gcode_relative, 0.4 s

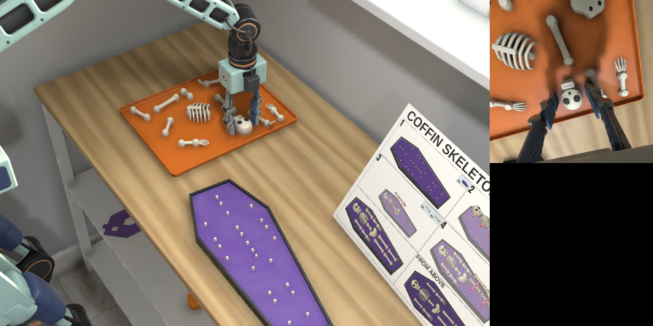R 652 -78 827, 0 -1 -100, 100 -8 0, 56. Base. Camera -65 -1081 1930, 41 57 -71, 81 -58 1

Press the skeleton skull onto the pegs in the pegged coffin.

G91 G1 X-0.2 Y-0.4 Z-1.7 A0.0 B0.0 C0.0 S52.5
